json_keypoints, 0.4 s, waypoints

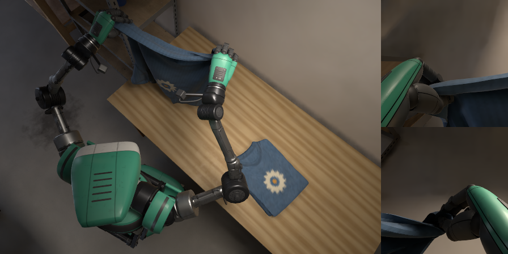R 608 -160 1432, 84 22 -50, 49 7 87, 0, tips 17 49 120, 21 62 127, 4 57 126, -12 49 122, -28 52 109. L 573 184 1431, 84 -21 -51, -49 11 -86, 0, tips 17 -39 125, 22 -52 126, 4 -47 125, -12 -47 122, -28 -49 109. Base. Camera 142 -288 2077, 27 14 -95, 46 -89 0
{"right": {"points": [506.8, -186.3, 1492.0, 602.7, -160.6, 1423.8, 612.5, -159.2, 1441.1], "thumb": [17.0, 48.8, 120.4], "index": [20.7, 61.8, 127.1], "middle": [3.8, 56.8, 125.8], "ring": [-12.1, 49.2, 121.9], "little": [-27.6, 51.8, 109.5]}, "left": {"points": [472.7, 209.3, 1491.9, 568.1, 185.6, 1422.4, 578.0, 183.3, 1439.7], "thumb": [17.2, -39.4, 124.7], "index": [21.9, -51.7, 126.1], "middle": [4.4, -47.4, 124.9], "ring": [-12.5, -47.3, 121.8], "little": [-28.0, -49.0, 108.7]}, "base": [0.0, 0.0, 0.000]}

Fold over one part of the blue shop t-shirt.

{"right": {"points": [517.7, -211.8, 1488.1, 613.6, -186.2, 1420.0, 623.7, -185.8, 1437.3], "thumb": [21.5, 80.2, 99.4], "index": [19.6, 30.1, 112.4], "middle": [4.9, 42.8, 118.4], "ring": [-12.1, 49.1, 122.0], "little": [-27.4, 52.5, 109.5]}, "left": {"points": [455.6, 162.6, 1488.9, 550.6, 140.5, 1418.3, 560.7, 138.3, 1435.4], "thumb": [22.3, -85.6, 95.7], "index": [17.8, -23.0, 110.8], "middle": [5.5, -35.9, 118.1], "ring": [-12.5, -47.2, 121.8]}}
